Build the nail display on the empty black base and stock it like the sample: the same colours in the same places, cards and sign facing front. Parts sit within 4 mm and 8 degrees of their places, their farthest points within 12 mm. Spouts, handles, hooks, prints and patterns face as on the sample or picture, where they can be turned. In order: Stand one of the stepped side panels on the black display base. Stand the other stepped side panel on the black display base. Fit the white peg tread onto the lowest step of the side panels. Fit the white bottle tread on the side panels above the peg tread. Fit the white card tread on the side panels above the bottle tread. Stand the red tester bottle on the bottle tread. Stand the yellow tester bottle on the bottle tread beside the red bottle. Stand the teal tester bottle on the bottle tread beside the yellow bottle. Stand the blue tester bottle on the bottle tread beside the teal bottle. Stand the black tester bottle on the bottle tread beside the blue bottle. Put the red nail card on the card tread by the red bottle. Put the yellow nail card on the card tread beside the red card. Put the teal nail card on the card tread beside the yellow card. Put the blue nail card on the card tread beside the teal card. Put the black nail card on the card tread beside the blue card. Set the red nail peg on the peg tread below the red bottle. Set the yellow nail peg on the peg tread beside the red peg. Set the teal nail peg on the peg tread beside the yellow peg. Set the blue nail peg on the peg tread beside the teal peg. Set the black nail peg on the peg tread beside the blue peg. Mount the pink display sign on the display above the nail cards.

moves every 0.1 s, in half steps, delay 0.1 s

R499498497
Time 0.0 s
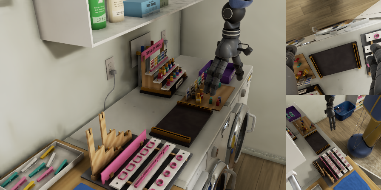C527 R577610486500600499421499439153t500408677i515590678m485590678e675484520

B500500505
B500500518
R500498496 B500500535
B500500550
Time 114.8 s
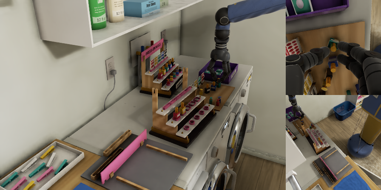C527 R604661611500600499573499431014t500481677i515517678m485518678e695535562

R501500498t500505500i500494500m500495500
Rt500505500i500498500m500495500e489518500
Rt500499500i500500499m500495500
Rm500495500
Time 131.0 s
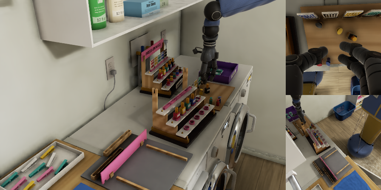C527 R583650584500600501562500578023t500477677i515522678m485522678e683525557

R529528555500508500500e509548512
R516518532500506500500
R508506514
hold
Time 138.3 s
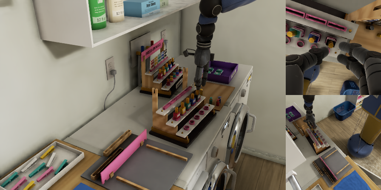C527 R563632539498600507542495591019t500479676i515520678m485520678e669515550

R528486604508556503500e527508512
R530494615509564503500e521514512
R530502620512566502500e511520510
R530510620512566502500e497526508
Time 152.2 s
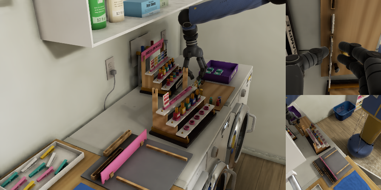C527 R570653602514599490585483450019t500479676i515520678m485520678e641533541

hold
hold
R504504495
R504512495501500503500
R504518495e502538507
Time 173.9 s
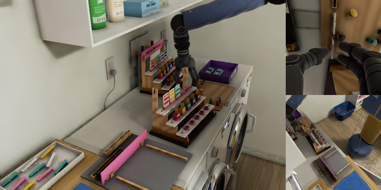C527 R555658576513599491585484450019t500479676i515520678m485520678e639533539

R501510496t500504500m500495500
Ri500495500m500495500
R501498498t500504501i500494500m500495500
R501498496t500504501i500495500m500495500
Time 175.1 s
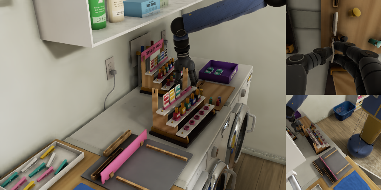C527 R555661576513599491585484450000t500487677i515509678m485510678e638535539

R501484496
R501464496
R503444497
R506428496500502500500
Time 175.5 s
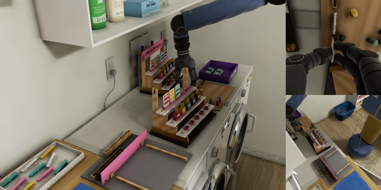C527 R555654577513599491585484450000t500487677i515509678m485510678e640531540

R512422491
R524416487502502501500
R537410482501502503500
R546402468501504503500e566436518
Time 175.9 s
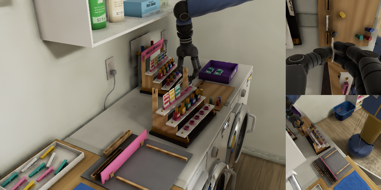C527 R559637575512599492584486448000t500487677i515509678m485510678e649519542

R548398451501504503500
R529404427503504503500
R504422408501504503500
R468458397501504503500
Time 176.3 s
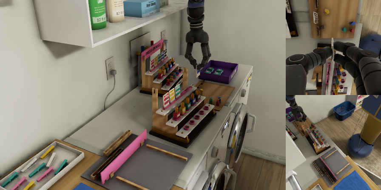C527 R565618561508600494583490446000t500487677i515509678m485510678e663506545

R441492393501504503500e458502480
R427522398501504503500e439516475
R424532410500504504500e434526476
R436532430500504504500e442528479
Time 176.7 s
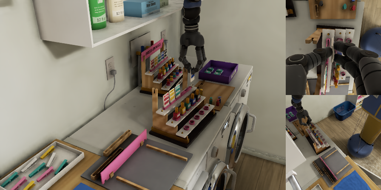C527 R553620543506600496582492443000t500487677i515509678m485510678e656506542

R453526449500504504500e453524483
R471514468
R487506483
R496500492
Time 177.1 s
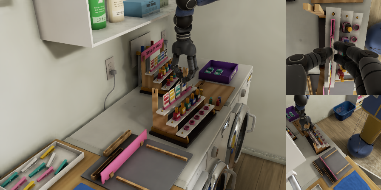C527 R544625534505600496581494442000t500487677i515509678m485510678e647510538

hold
R501498498502500501500
hold
hold
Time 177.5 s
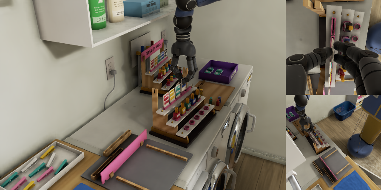C527 R543625534504600496581495442000t500487677i515509678m485510678e646510538

hold
R501498496500502500500
R501500496498504499500
R501504496498504499500
R500506496500504500500
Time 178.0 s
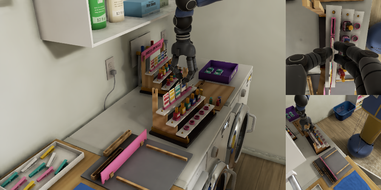C527 R543626533504600496580494441000t500487677i515509678m485510678e646510538

R499506497
R499508497
R501508498
R501508496
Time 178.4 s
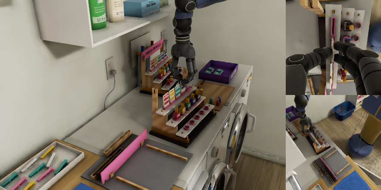C527 R543628534504600496579494439000t500487677i515509678m485510678e646512538

R499508497
hold
R499500497t500501500i500499500
R501498498t500501500i500499500m500499500
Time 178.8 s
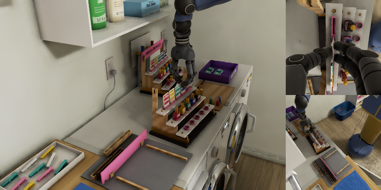C527 R543630534504600496579494439000t500487677i515509678m485510678e645513538

R501500498t500499500i500501500m500501500
Rt500497500i500503500m500503500
Rt500496500i500504500m500504500
Rt500493500i500509500m500507500
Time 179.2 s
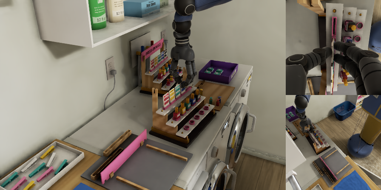C527 R543630534504600496579494439004t500485677i515511678m485511678e645513538

Rt500496500i500507500m500506500
hold
hold
R501488496
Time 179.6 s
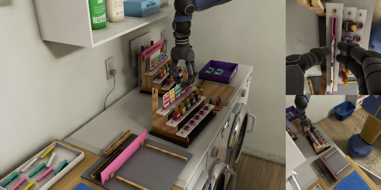C527 R543630534504600496579494439015t500480677i515518678m485518678e645513538

R501480496
R501462496
R506450496t500499500i500502500m500502500
R522452498499500497500
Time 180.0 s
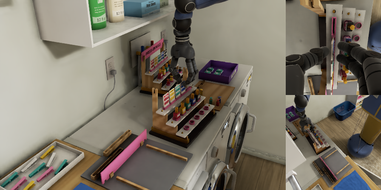C527 R543625534504600496579494439016t500480677i515518678m485518678e647510538

R544466501499498497500e527466501
R574484512499496497500e553460513
R599498526499496497500e574478531
R605518549497496497500e578508544
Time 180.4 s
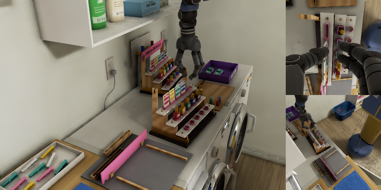C527 R554620536506600495580493441018t500479677i515520678m485520678e659502541

R593538572496494494500e562528540
R562554593496494494500e528538527
R530564603498494495500e497556520
R504568606498494495500e468560507
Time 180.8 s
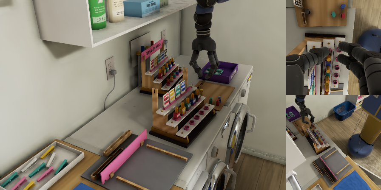C527 R570627550508599493582490444018t500479677i515520678m485520678e668507547

R488570608500494496500
R473566607500494496500
R465564600
R465554583501496498500
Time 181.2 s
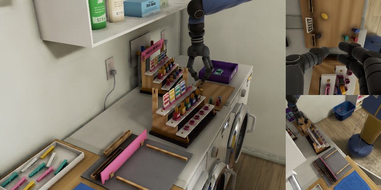C527 R569642573512599490584485448018t500479677i515520678m485520678e658519547

R470542564503496499500
R480524537
R489510517
R495500502502498501500
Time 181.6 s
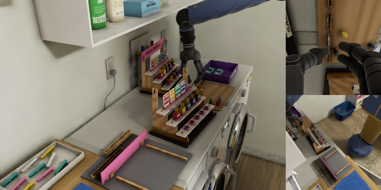C527 R563653589513599490585483449019t500479677i515520678m485520678e643530541

R499498497
hold
hold
hold
